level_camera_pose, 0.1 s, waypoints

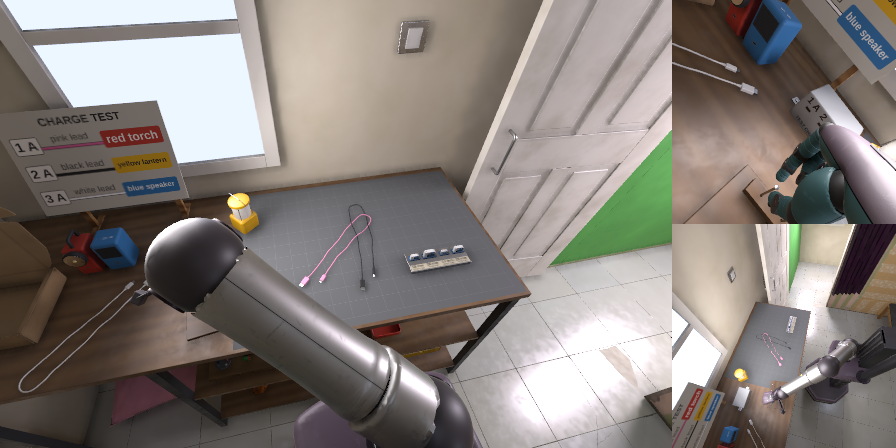R -392 740 435, 0 100 0, -61 0 80, 4, tips 15 33 124, 15 61 126, 7 43 74, -10 40 66, -21 39 60. Base. Camera 808, 0 74 68, 100 0 0
R402685359500600500439500580004t500500500i500500500m500500500r500500500l500500500 B500500500

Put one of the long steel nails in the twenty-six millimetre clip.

R402687359500600500439500580003t500500501r500499500
